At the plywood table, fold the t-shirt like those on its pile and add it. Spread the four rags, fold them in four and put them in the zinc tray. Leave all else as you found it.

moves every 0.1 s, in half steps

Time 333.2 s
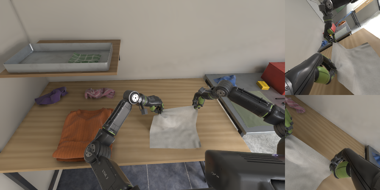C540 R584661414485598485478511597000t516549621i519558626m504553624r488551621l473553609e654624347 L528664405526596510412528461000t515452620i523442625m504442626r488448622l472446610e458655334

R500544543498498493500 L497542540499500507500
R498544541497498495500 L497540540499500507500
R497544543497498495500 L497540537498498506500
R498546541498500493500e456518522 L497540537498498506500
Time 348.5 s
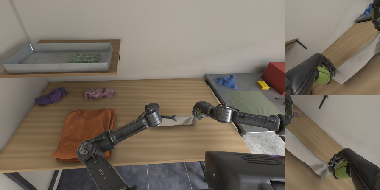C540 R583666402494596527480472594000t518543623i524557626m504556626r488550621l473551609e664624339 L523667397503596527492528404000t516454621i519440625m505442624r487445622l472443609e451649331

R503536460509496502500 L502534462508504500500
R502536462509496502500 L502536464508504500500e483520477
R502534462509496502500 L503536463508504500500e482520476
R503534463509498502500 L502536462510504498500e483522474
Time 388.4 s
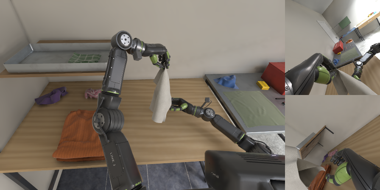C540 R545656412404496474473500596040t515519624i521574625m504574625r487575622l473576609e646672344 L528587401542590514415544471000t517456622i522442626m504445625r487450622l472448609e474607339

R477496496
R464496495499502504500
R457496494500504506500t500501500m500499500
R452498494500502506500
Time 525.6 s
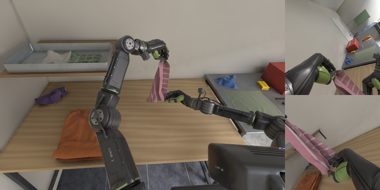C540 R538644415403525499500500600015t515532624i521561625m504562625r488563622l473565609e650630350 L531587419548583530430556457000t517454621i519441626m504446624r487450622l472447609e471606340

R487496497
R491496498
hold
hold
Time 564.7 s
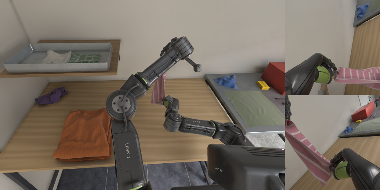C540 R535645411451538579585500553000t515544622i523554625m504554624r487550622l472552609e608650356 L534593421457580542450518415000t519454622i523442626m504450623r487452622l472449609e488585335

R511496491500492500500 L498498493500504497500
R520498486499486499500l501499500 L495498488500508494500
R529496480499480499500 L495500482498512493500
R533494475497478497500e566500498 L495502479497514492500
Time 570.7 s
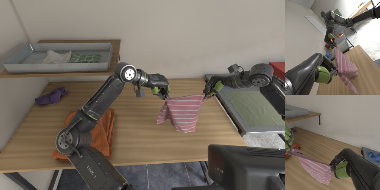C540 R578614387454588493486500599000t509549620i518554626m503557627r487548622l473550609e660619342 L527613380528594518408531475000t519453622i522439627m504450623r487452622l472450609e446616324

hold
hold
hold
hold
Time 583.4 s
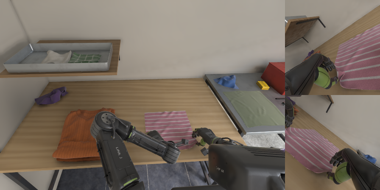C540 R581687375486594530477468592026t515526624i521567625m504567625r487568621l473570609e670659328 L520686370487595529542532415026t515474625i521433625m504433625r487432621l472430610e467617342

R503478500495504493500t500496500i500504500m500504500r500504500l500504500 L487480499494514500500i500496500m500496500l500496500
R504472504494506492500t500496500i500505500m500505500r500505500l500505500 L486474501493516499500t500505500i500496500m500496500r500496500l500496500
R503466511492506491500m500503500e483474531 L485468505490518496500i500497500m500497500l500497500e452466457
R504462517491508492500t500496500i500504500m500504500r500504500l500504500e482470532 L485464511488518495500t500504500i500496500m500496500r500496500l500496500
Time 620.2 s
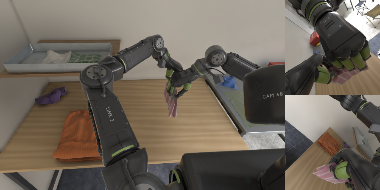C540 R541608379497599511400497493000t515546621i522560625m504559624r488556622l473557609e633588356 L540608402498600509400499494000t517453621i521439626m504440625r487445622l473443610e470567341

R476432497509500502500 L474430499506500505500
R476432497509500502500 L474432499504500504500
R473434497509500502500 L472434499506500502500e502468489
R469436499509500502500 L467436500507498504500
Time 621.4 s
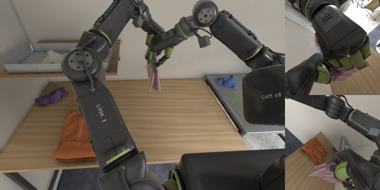C540 R516570379490596526401492491000t515546621i522560625m504559624r488556622l473557609e607563354 L514570403490597520401492492000t517453621i521439625m504440625r487445622l473443610e468551332

R452450497507498507500e455456479 L450452499505500507500
R449450497506498505500e452448470 L452452497505500507500
R449450497507500504500e450446463 L450452499504498504500
R452452497509500505500e448452462 L452454497504498504500
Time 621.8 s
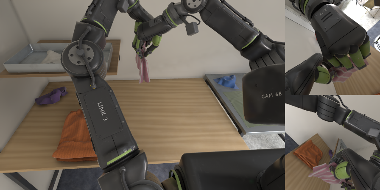C540 R504560379487594530401489490000t515547621i522560625m504559624r488556622l473557609e597552348 L503559403487596523401489491000t517453621i521439625m504440625r487445622l473443610e470546331

R460460497e455464463 L462464498
R473470497504498504500e463474472 L474474499502500504500
R489482498e479488484 L490486499502500504500
hold
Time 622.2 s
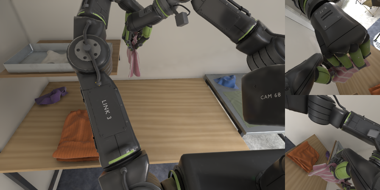C540 R497554379484593533401488489000t515547621i522560625m504559624r488556622l473557609e589546342 L496553403485596524401487491000t517453621i521439625m504440625r487445622l473443610e475543331

R504498498 L504500498
hold
hold
hold
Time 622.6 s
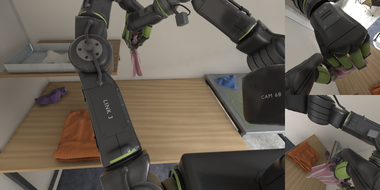C540 R497554379484593533401487488000t515547621i522560625m504559624r488556622l473557609e589546342 L496553403485596524401486491000t517453621i521439625m504440625r487445622l473443610e475543331

hold
B502503500
B506509500
B512518500
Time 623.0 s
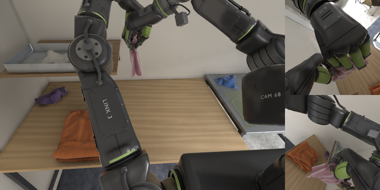C540 R497553380484593533402487488000t515547621i522560625m504559624r488556622l473557609e588546343 L495553404484596525401486491000t517453621i521439625m504440625r487445622l473443610e473543332

B517526500
B521533500
B525539500
B530545500
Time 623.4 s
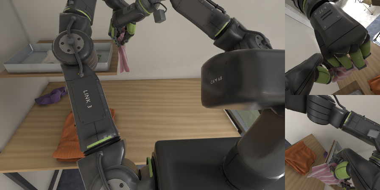C540 R482554388484593533402487488000t515547621i522560625m504559624r488556622l473557609e573546351 L481554412484596524401486491000t517453621i521439625m504440625r487445622l473443610e460544340

B533550500
B535554499
B536556499
B537557500
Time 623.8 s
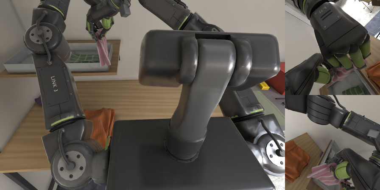C540 R458554402484593533401487489000t515547621i522560625m504559624r488556622l473557609e550546364 L457553426485596524401486491000t517453621i521439625m504440625r487445622l473443610e436544354

B538557500
B537556500
B535554500
B533551500
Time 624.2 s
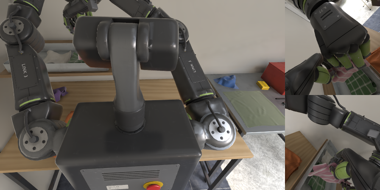C540 R433554416484593533401487489000t515547621i522560625m504559624r488556622l473557609e525546379 L431554440485596524401487491000t517453621i521439625m504440625r487445622l473443610e410543368

B530546500
B527540500
B523535500
B518528500
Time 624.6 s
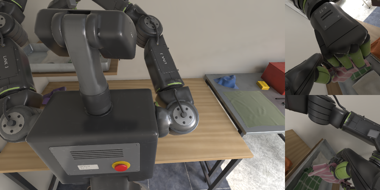C540 R414554427484593533401487489000t515547621i522560625m504559624r488556622l473557609e507546390 L413553451485596524401487491000t517453621i521439625m504440625r487445622l473443610e392543379

B513520499
B508512500
B503505500
hold
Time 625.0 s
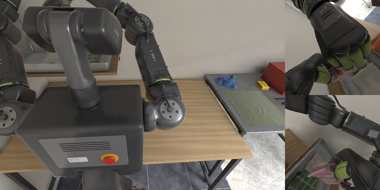C540 R408554431484593533401487489000t515547621i522560625m504559624r488556622l473557609e501546393 L406553455485596524401487491000t517453621i521439625m504440625r487445622l473443610e385543382

hold
hold
hold
hold
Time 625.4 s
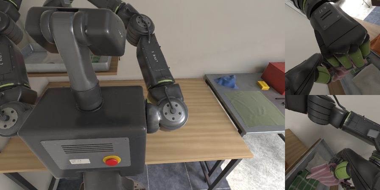C540 R409553430484593533401487489000t515547621i522560625m504559624r488556622l473557609e500546393 L407553454485596525401486491000t517453621i521439625m504440625r487445622l473443610e386543382

hold
hold
hold
R505498494 L505498494
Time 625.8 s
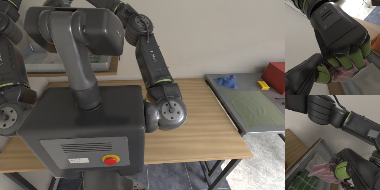C540 R408554430484593533401487489000t515547621i522560625m504559624r488556622l473557609e500546393 L407553454485596524401486491000t517453621i521439625m504440625r487445622l473443610e386543382

hold
hold
R501498499
hold
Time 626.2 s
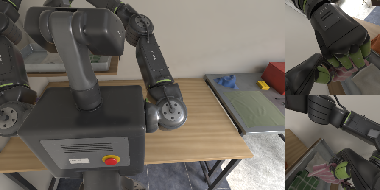C540 R408554430484593533401487489000t515547621i522560625m504559624r488556622l473557609e500546393 L407553454485596525401486491000t517453621i521439625m504440625r487445622l473443610e385544382

hold
hold
hold
hold
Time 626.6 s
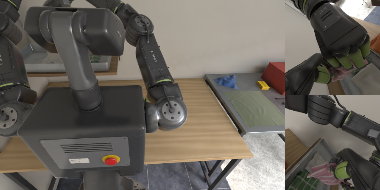C540 R408554430484593533401487489000t515547621i522560625m504559624r488556622l473557609e500546393 L407553454485596524401486491000t517453621i521439625m504440625r487445622l473443610e385543382

hold
hold
L503498497
hold
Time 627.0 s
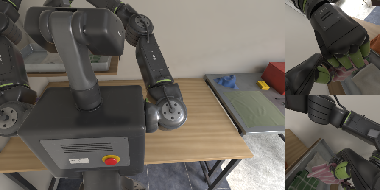C540 R408554430484593533401487489000t515547621i522560625m504559624r488556622l473557609e500546393 L407553454485596525401487491000t517453621i521439625m504440625r487445622l473443610e385543382

hold
hold
hold
hold
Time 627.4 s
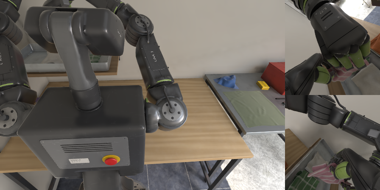C540 R408554430484593533401487489000t515547621i522560625m504559624r488556622l473557609e500546393 L407553454485596525401486491000t517453621i521439625m504440625r487445622l473443610e385543382

hold
hold
hold
hold
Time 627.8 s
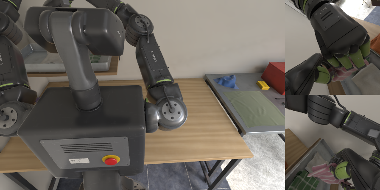C540 R408554430484593533401487489000t515547621i522560625m504559624r488556622l473557609e500546393 L407553454485596525401486491000t517453621i521439625m504440625r487445622l473443610e385543382

hold
hold
hold
hold
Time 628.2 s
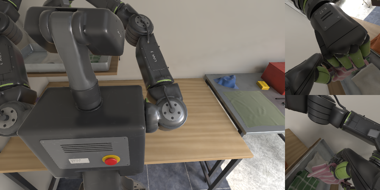C540 R408554430484593533401487489000t515547621i522560625m504559624r488556622l473557609e500546393 L407553454485596525401486491000t517453621i521439625m504440625r487445622l473443610e385543382

hold
hold
hold
hold
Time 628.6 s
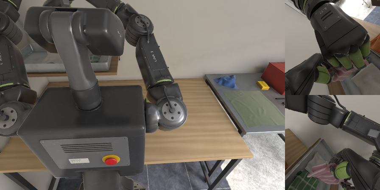C540 R408554430484593533401487489000t515547621i522560625m504559624r488556622l473557609e500546393 L407553454485596525401486491000t517453621i521439625m504440625r487445622l473443610e385543382

hold
hold
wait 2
R500502494 L498504496
R494506495500500503500e499502501 L494510495500498503500
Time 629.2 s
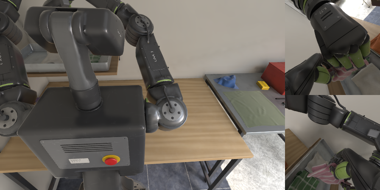C540 R408554430484593533401487489000t515547621i522560625m504559624r488556622l473557609e500546393 L407554454485596525401486491000t517453621i521439625m504440625r487445622l473443610e385544382

R490514494500498506500e506502502 L488516492500498506500
R488518492500498508500e512502505 L487520491500498508500
R491522492500498508500e512510511 L491524492499498507500
R497524495499498507500e515516516 L495526493500498506500
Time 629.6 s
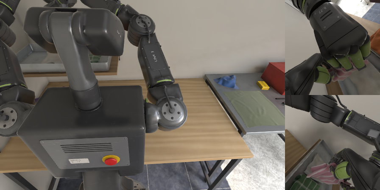C540 R405558430479592533402483487000t515547621i522560625m504559624r488556622l473557609e503547394 L403558453479595524402482489000t517453621i521439625m504440625r487445622l473443610e379545380

R508530497499498507500e525520520 L505530497500498506500
R518532498499498507500e537520522 L517534499500498506500
R528532498499498507500e544522523 L528534498500498506500
R534530498500498506500e545520521 L534530498500498506500
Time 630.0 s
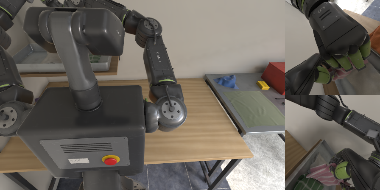C540 R407565430474591532403478486000t515547621i522560625m504559624r488556622l473557609e511551399 L405566453475594524403477488000t517453621i521439625m504440625r487445622l473443610e375548379

R540530498500496506500e551522518 L541530499499500507500
R544530499499496507500 L545530500499500507500
R547530499499498507500 L547530502500498506500
R547532499500498506500 L545532500500498506500
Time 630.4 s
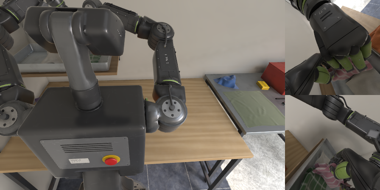C540 R415573430469590531405473485000t515547621i522560625m504559624r488556622l473557609e523555402 L414572454470593523405473487000t517453621i521439625m504440625r487445622l473443610e376549381

R544534499500498506500 L543534500500498506500
R541536499499498504500 L540536501500498506500
R540536498499498504500 L540536501500500506500
R540536498500498506500 L540538501500500506500e516504512
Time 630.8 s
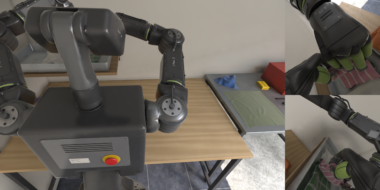C540 R424581431466589530406469483000t515547621i522560625m504559624r488556622l473557609e534562404 L422581454466591522406468486000t517453621i521439625m504440625r487445622l473443610e378550383

R538534499 L537534501
R534530498500498503500 L535528499500498503500
R530526497500498503500e530522500 L531526498500498503500
R527524497499498504500e528520498 L527526500502500504500
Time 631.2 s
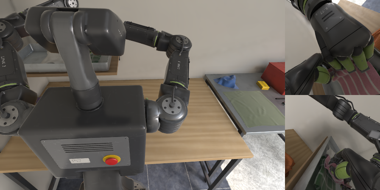C540 R431588431463588530407467482000t515547621i522560626m504559624r488556622l473557609e543568404 L430588455463590521407466485000t517453621i521439625m504440625r487445622l473443610e381551385

R525522499 L524526500
R525522499 L524524500500500503500
R521520497500500503500 L520520499
R515514498 L514512499
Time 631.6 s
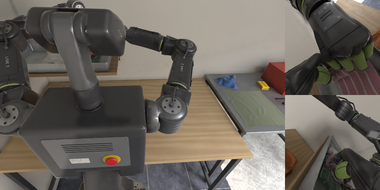C540 R436593432461587530408465482000t515547621i522560626m504559624r488556622l473557609e548572404 L434593455461590521408464485000t517453621i521439625m504440625r487445622l473443610e384552387

R508506497 L508506500
hold
L500498497
hold
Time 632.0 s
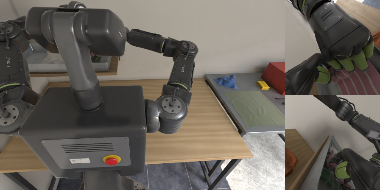C540 R437594432460587530408464482000t515547621i522560626m504559624r488556622l473557609e549573404 L435594455461590521408464485000t517453621i521439625m504440625r487445622l473443610e384553387

R501496496
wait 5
Rt503517492i498485494m500495498 Lt501483492i499516494m500507497
R501496496t502515493i498486495r500499500 L501498499t500485493i499515495
R503496497t502509496i498489496m500496498r500499500l500501500 L503496497t500491496i499513496m500505498r500499500l500499500
R505494497501500499500t501496501i499496499m500499500r500503500l500504500 L504496498t498504500i500505498m500502499r500496500l500496500
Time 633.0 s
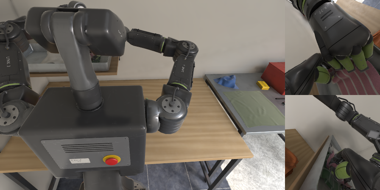C540 R437594432460587530408464482000t515546621i521560626m504559625r487556622l473557609e549573404 L436594455461590522408464485000t517454622i521439626m504439625r487444622l473442609e384553387

Rt500487503i500500499m500502501r500506500l500506500 L504496498t498513503i500501500m500499500r500494500l500494500
R503494497t500484503i500504500m500505501r500508500l500507500 L504496498501500499500t498516503i500496500m500497500r500492500l500494500
R504496498500500497500t500486502l500506500 L504494496t498514502m500496500l500494500
R504494498i500506501m500505500r500505500l500505500 L504494496500500497500t499508501i500495500m500495500r500495500l500494500
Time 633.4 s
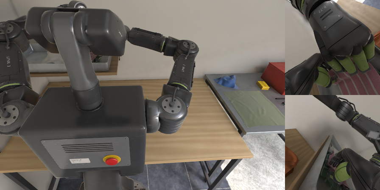C540 R438593432462588530408466482019t515529624i521563625m504564626r487564622l473566609e550572403 L437593455462590522408465485020t515471624i521436625m504436625r487436622l473435610e384552387

R504494498l500504500 L504492496i500497500
R505494497500502497500t500496500i500505500m500505500r500505500l500505500 L504492498500500497500t500504500i500495500m500495500r500495500l500495500
R505492497 L504492498
R505490497500502497500t500496500i500504500m500504500r500504500l500504500 L505492497500502497500t500504500i500495500m500496500r500495500l500496500
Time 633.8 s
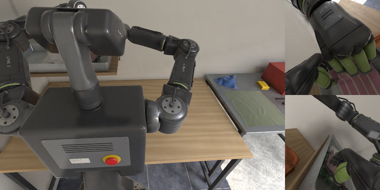C540 R439592432463588530407467483029t515525624i521569626m504569626r487569622l473571609e550571403 L437592455464591522407466485029t514475625i521431625m504431625r487431622l473429610e385552388

R507488498501502496500t500496500i500503500m500503500r500503500l500504500 L505490497501502496500t501503500m500497500l500497500
R505488497501502496500t500495500i500504500m500505500r500505500l500505500 L506488500502502494500t501505500i500495500m500495500r500495500l500495500
R505486497501502493500i500504500 L506484500501502493500
R505482497500502492500t500496500i500504500m500504500r500504500l500504500 L504482498500502492500t500504500i500496500m500496500r500496500l500496500e503496500
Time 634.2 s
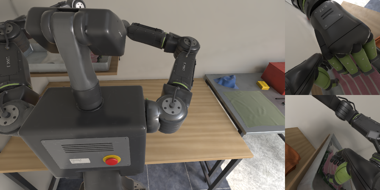C540 R440590432468590531405472484039t515520624i521574626m504574626r487574622l473576609e550568402 L439590456469592523405471487039t515480625i521426625m504426625r487425622l473424610e384553388

R505476497501504490500 L505478497501502490500i500498500
R504472496502504489500t500497500i500502500m500502500r500502500 L505472497502502489500t500503500i500498500m500498500l500498500
R505464491501504487500 L505464497501504487500t500502500
R505456488501506487500i500501500l500501500 L503456497501504487500r501499500
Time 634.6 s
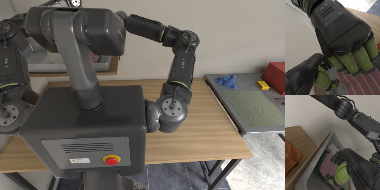C540 R442583431477592532403480487044t515517624i521576626m504576626r487577622l473578609e547562401 L440583456477594524403480489044t515483625i521424625m504424625r487424622l473421610e384552387

R505454486502506486500e479454487 L504454496502504486500
R503454484502504486500e478454486 L504454496502504486500
R502462486501504490500 L501462496499502489500
R502472489501502493500 L501472496501502493500
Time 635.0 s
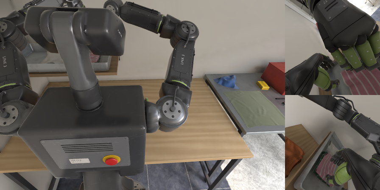C540 R442575428486593533401489490045t515517624i521576626m504576626r487577622l473579609e543552398 L441575455487596525401489491045t515483625i521423625m504423625r488423622l473421610e384551386

R502484494
L501494499
hold
hold
hold
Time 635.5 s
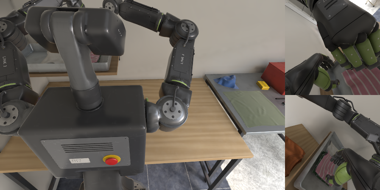C540 R443574428487593534401490490045t515517624i521576626m504576626r487577622l473579609e542551398 L441574455488596525401489491045t515483625i521423625m504423625r488423622l473421610e383551386

hold
hold
R501498496 L501498496
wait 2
L503496497
hold
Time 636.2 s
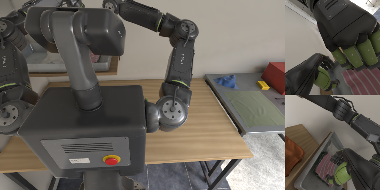C540 R442574428487593534401490490045t515517624i521576626m504576626r487577622l473579609e543551398 L441574455488596525401489491045t515483625i521423625m504423625r488423622l473421610e383551386

B497500500
B488500500
L501498493 B474501500
B461501500
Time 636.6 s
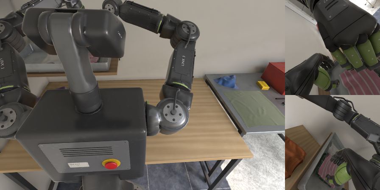C540 R443575422487594533401490490045t515517624i521576626m504576626r487577622l473579609e543551392 L441575450487596525401489491045t515483625i521423625m504423625r488423622l473421610e383551381

B451501501
B443502501
R501498496500502500500 B439502501
B438502500
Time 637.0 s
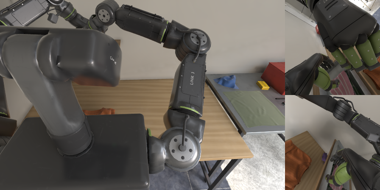C540 R443573394487593534401490490045t515517624i521576626m504576626r487577622l473579609e543551369 L442573422488596526401490491045t515483625i521423625m504423625r488423622l473421610e383550357

B440501500
B445501500
B453501501
B464501501
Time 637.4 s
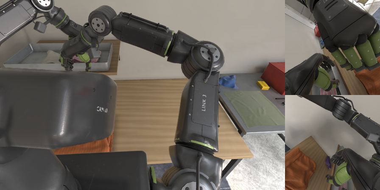C540 R444574372487593534401490490045t515517624i521576626m504576626r487577622l473579609e544551346 L442574399487596526401489491045t515483625i521423625m504423625r488423622l473421610e385551333

B477501500
B489501500
hold
hold
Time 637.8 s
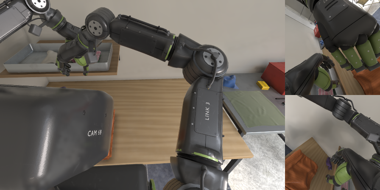C540 R444574369487593533401490490045t515517624i521576626m504576626r487577622l473579609e544551339 L442574396487596525401489491045t515483625i521423625m504423625r488423622l473421610e385551327

hold
hold
hold
hold
